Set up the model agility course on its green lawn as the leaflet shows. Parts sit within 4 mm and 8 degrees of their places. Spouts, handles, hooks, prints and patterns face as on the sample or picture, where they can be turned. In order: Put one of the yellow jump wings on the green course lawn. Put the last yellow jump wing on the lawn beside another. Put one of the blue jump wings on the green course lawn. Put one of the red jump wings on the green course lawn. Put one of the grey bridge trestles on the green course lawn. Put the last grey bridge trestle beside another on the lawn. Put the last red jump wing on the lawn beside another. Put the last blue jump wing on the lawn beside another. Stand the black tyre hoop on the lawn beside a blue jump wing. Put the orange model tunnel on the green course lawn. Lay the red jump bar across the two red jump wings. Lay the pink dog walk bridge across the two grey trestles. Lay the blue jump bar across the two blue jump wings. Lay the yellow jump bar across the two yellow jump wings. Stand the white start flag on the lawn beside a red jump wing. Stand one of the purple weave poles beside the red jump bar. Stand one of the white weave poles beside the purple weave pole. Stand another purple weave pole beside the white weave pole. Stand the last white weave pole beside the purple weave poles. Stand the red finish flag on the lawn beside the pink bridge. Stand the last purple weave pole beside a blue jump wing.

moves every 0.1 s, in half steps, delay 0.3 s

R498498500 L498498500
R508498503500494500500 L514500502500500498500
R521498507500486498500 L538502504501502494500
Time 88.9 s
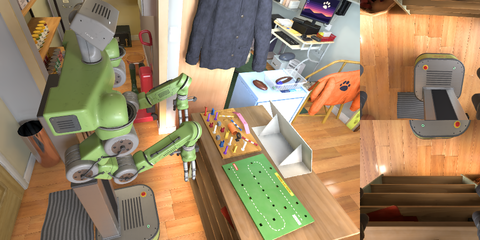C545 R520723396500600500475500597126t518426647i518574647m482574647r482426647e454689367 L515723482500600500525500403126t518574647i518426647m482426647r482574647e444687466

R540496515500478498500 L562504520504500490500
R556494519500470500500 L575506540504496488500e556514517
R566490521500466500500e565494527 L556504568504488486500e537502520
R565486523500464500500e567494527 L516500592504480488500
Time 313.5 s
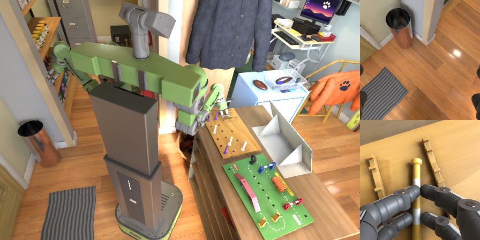C545 R602765536543591500498501400000t518494647i518507647m482507646r482483646e540708468 L326697534459587528557500582126t518574647i518426647m482426647r482574647e402693487

R499498496
R499478494
R501452492498502502500t500504498i500494498
R503424478500510500500
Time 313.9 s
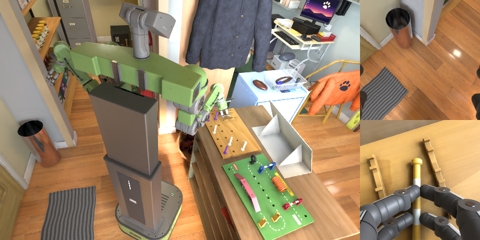C545 R602766536543590500498501400000t518494647i518506647m482506646r482484646e540709468 L326697534459587528557500582126t518574647i518426647m482426647r482574647e402693487

R506412461500518500500t500503498
R508424436500526500500i500495497
R511442421498532500500
R512468413498536502500
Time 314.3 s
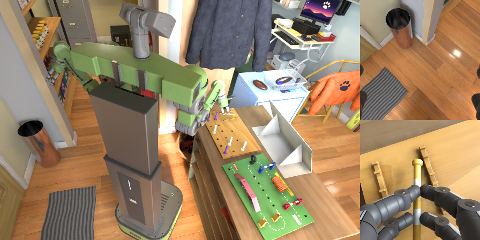C545 R602757534542591499495501400000t518494647i518507647m482507646r482484646e539706467 L326697534459587528557500582126t518574647i518426647m482426647r482574647e402693487

R514482413498538502500
R514492411498540500500
R515494409498540500500
R513496409498538500500
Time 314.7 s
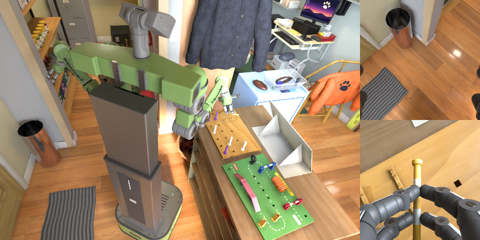C545 R604744519541591490475501403000t518494646i518506646m482507646r482484646e539704461 L326697534459587528557500582126t518574647i518426647m482426647r482574647e402693487

R513494409498538500500
R513496409498538502500t500503499i500496498
R514496411498540502500
R514496411498538500500
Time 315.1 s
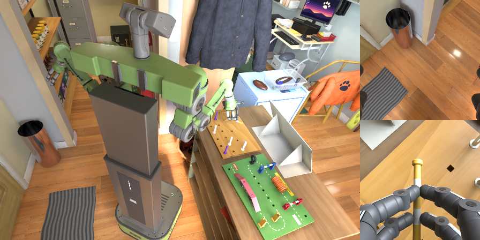C545 R607743501537591479449501414000t518494646i518507646m482507646r482484646e538704454 L326697534459587528557500582126t518574647i518426647m482426647r482574647e402693487

R514494411498538500500t500502498
R514494411500538500500
R512494411500538500500
R513496409498538500500
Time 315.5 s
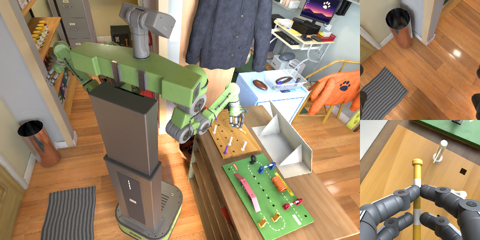C545 R609742483529591470428500431000t518494646i518507646m482507646r482484646e538704448 L326697534459587528557500582126t518574647i518426647m482426647r482574647e402693487

R512496411498538500500
R514494411498538500500
R514494413500536500500
R514494411500536500500
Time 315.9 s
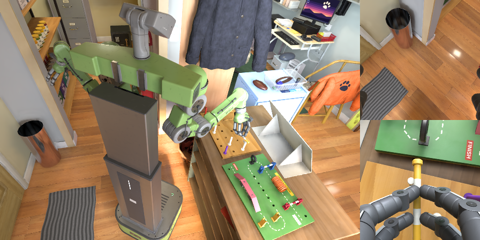C545 R612741464520591463412501453000t518494646i518506646m482507646r482484646e539703443 L326697534459587528557500582126t518574647i518426647m482426647r482574647e402693487

R512494411498536502500
R512494411498538502500
R514494411498538500500
R514494411500536498500
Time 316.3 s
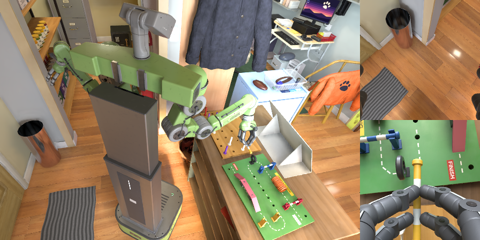C545 R614740446510591460402501478000t518494646i518506646m482507646r482484646e541702439 L326697534459587528557500582126t518574647i518426647m482426647r482574647e402693487

R512494411500536500500
R512494413498536500500
R514494413498536500500
R514494411498536500500
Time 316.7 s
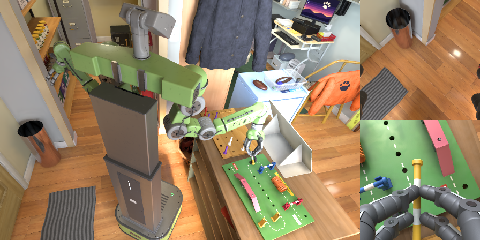C545 R617739427498591458400500505000t518494646i518506646m482507646r482484646e545700436 L326697534459587528557500582126t518574647i518426647m482426647r482574647e402693487

R512494411500538500500
R512494411500538500500
R512494411498536500500
R512494411498536498500
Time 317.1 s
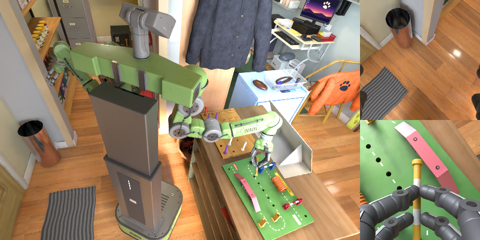C545 R619737409487591460405500531000t518494646i518506646m482507646r482484646e553697431 L326697534459587528557500582126t518574647i518426647m482426647r482574647e402693487

R512492411498536498500
R512492411500536500500
R512494413500536500500
R512494413498536498500
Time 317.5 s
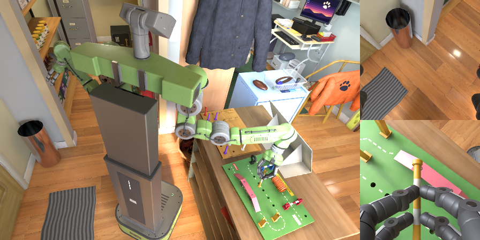C545 R622737390476591465417500556000t518494646i518506646m482507646r482484646e562694423 L327697534459587528557500582126t518574647i518426647m482426647r482574647e402693487

R512494411498536498500
R512496411498536500500
R512500413498536500500i500497499
R511522417498534498500
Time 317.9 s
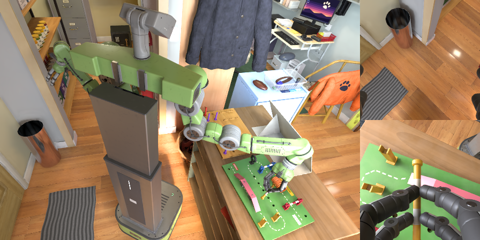C545 R624735372467591473435499576000t518494646i518506646m482507646r482484646e572689412 L327697534459587528557500582126t518574647i518426647m482426647r482574647e402693487

R510544427498530498500
R504556452500518498500
R503552480499508496500
R502534498
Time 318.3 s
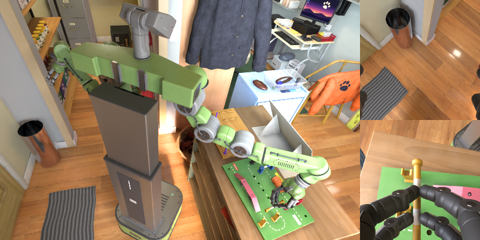C545 R627737354461590482457500590000t518494646i518507646m482507646r482484646e582684399 L327697534459587528557500582126t518574647i518426647m482426647r482574647e402693487

R500512502498500498500
hold
hold
hold
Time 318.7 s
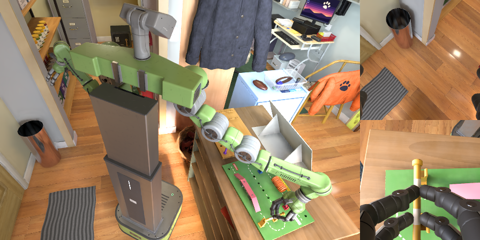C545 R628747347460590486466500594000t518494646i518507646m482507646r482484646e585684394 L327697533459587528557500582126t518574647i518426647m482426647r482574647e402693487

hold
hold
R498498502
hold
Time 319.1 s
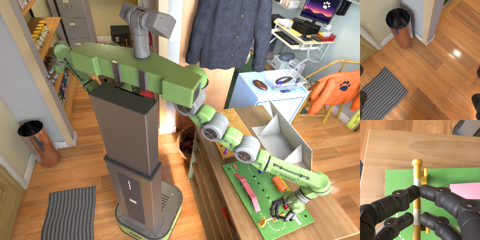C545 R628747347460590485466500594000t518494646i518507646m482507646r482484646e585684393 L327697534459587528557500582126t518574647i518426647m482426647r482574647e402693487

hold
hold
R497502508500498502500
R494506513499494504500
R494512511
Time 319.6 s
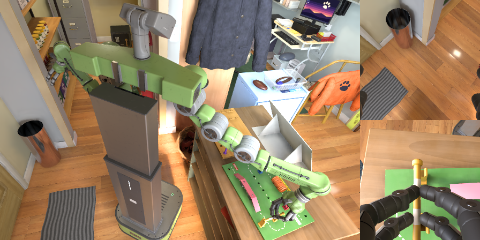C545 R628747347460591485466500594000t518494646i518507646m482507646r482484646e585685394 L327697534459587528557500582126t518574647i518426647m482426647r482574647e402693487

R497518506
R498522502
R498520500
R498512500
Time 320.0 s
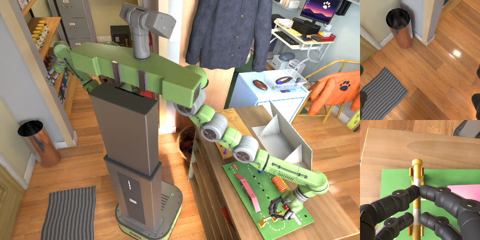C545 R627749349459590484463500593000t518494646i518507646m482507646r482484646e585686395 L327697534459587528557500582126t518574647i518426647m482426647r482574647e402693487

hold
hold
Rt500502499m500497499
Rt500498500i500501499m500501500r500502499
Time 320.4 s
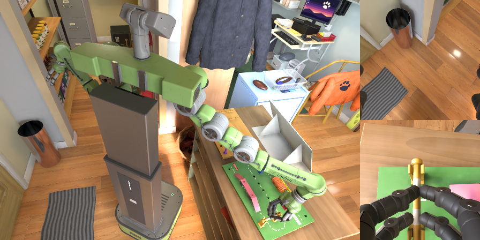C545 R627753349459590484464500593000t518494646i518507646m482506645r482484646e585687395 L327697533459587528557500582126t518574647i518426647m482426647r482574647e402693487

Rt500491501i500508501m500507501r500499500
Rt500487501i500513501m500511501r500498500
Rm500510501
Rt500495500r500499500
hold
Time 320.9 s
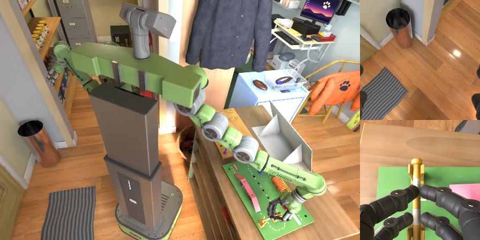C545 R627753349459590484464500593002t518490646i518509646m482508646r482484646e585687395 L327697534459587528557500582126t518574647i518426647m482426647r482574647e402693487

hold
Rt500501500i500499500
Ri500499500
hold
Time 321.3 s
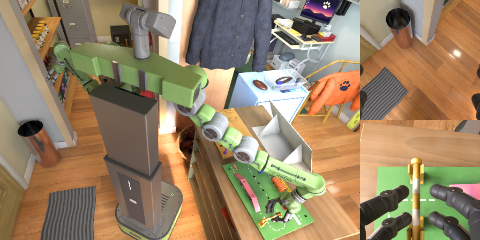C545 R627753349459590484464500593023t518480647i518519647m482518647r482482646e585687395 L327697534459587528557500582126t518574647i518426647m482426647r482574647e402693487

hold
hold
hold
hold
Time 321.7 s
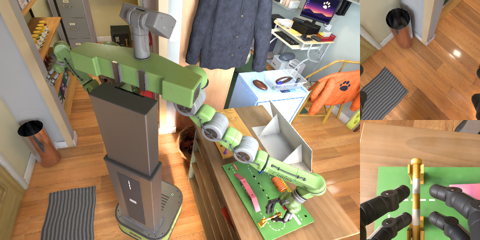C545 R627753349459590484463500593021t518481647i518519647m482518647r482482646e585687395 L327697534459587528557500582126t518574647i518426647m482426647r482574647e402693487

hold
R497476508498498500500
R497454518498492500500
R495452542498482502500
R494464566498472502500
R493478582498466502500
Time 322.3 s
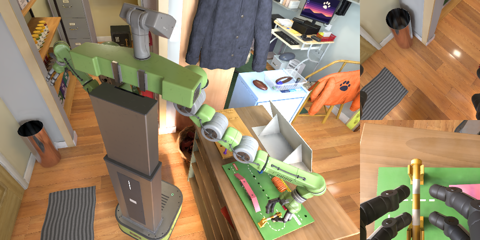C545 R627751350459590483463500593021t518481647i518519647m482518647r482482646e584688396 L327697533459587528557500582126t518574647i518426647m482426647r482574647e402693487

R493488584497464504500
R493494582497464504500
R493496580497464504500
R494496578497464504500
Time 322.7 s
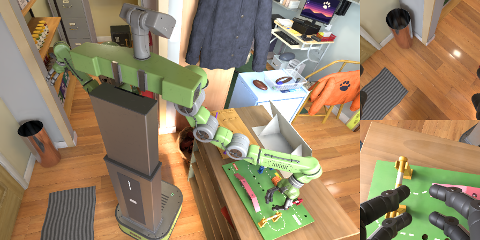C545 R626743361463589475447502585021t518481647i518519647m482518647r482482646e578694406 L327697533459587528557500582126t518574647i518426647m482426647r482574647e402693487

R494494578498464502500
R494494578498464502500
R494496578498464502500
R494496578495466503500
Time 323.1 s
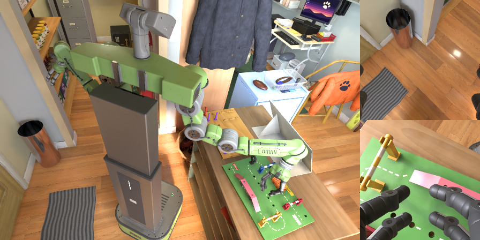C545 R625742378470588463426503568021t518481647i518519647m482518647r482482646e570699418 L327697534459587528557500582126t518574647i518426647m482426647r482574647e402693487

R494496578495466503500
R494496576498466502500
R492496576498464502500
R494494576498464502500
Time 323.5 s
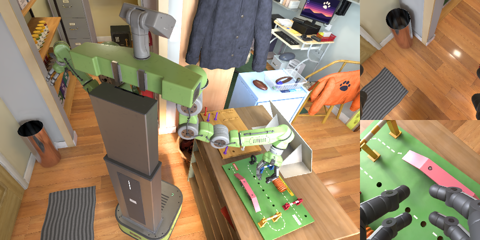C545 R624741394480587454411504546021t518481647i518519647m482518647r482482646e561702427 L327697534459587528557500582126t518574647i518426647m482426647r482574647e402693487

R494494576498464502500
R494496576498466502500
R494496576498466502500
R494496576498464502500
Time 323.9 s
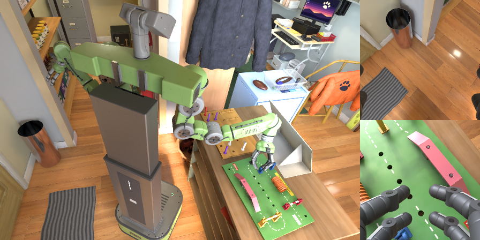C545 R623740410492585448402504521021t518481647i518519647m482518647r482482646e554705434 L327697534459587528557500582126t518574647i518426647m482426647r482574647e402693487

R494496574498464502500
R494494574498464502500
R494494574498466502500
R494496576498466502500
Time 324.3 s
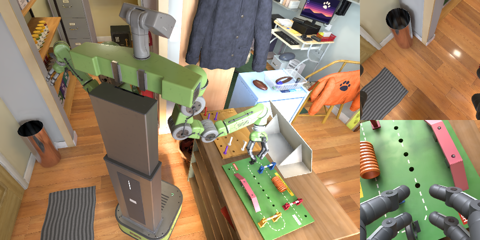C545 R622739427505584446400503495021t518481647i518519647m482518647r482482646e548706438 L327697534459587528557500582126t518574647i518426647m482426647r482574647e402693487

R492498576498464502500
R492506574498464502500
R495518568498468502500
R499532546500478502500
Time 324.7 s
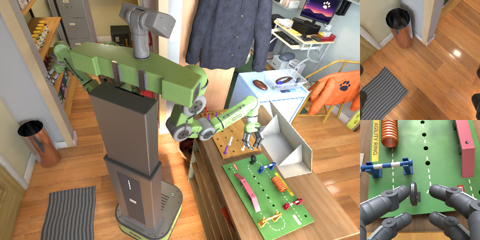C545 R621738443518583447405502470021t518481647i518519647m482518647r482482646e544707442 L326697534459587528557500582126t518574647i518426647m482426647r482574647e402693487

R498542522500488500500
R499530506
R500512500502498500500
hold
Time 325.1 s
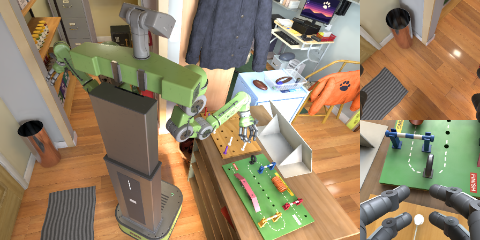C545 R621741457529582450414500450021t518481647i518519647m482518647r482482646e542709445 L326697534459587528557500582126t518574647i518426647m482426647r482574647e402693487

hold
hold
Re493474495
hold
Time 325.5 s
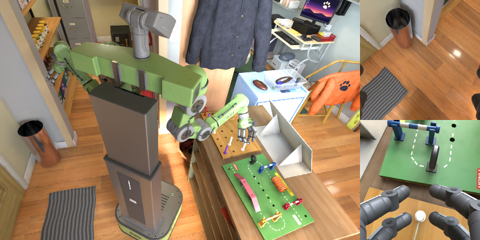C545 R620746458530582451415500448021t518481647i518519647m482518647r482482646e541711445 L326697534459587528557500582126t518574647i518426647m482426647r482574647e402693487

hold
R501516496e498492498 Le500502500
R503532496500502500500
R503542496
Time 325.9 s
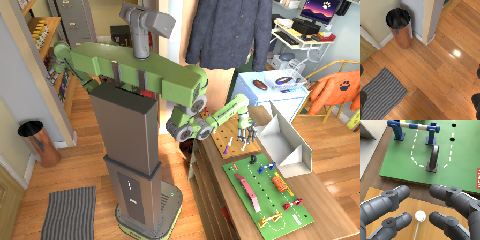C545 R620746458530582451415500448021t518481647i518519647m482518647r482482646e540709445 L326697534459587528557500582126t518574647i518426647m482426647r482574647e402693487

R502540498
R500524498
hold
R498500498
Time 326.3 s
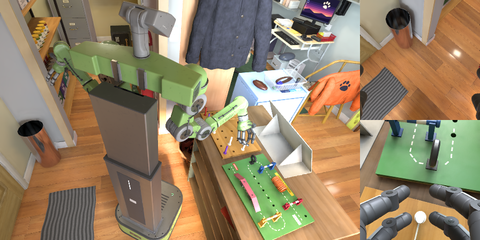C545 R621751458529582451414500449021t518481647i518519647m482518647r482482646e540710444 L326697534459587528557500582126t518574647i518426647m482426647r482574647e402693487

Rt500503500i500496500m500497500r500502500
Rt500505500i500494500m500495500r500504500
Rt500505500i500494500m500495500r500504500
Rt500505500i500494500m500495500r500504500
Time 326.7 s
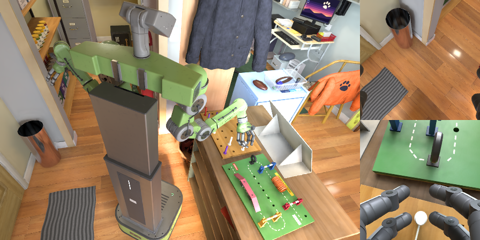C545 R621754458529582451414500448021t518481647i518519647m482518647r482482646e540711444 L326697534459587528557500582126t518574647i518426647m482426647r482574647e402693487

Rt500505500i500494500m500495500r500504500
Rt500505500i500494499m500495500r500504500
Rt500505500i500494499m500499499r500499500
Rt500505500i500495500m500500499r500499500
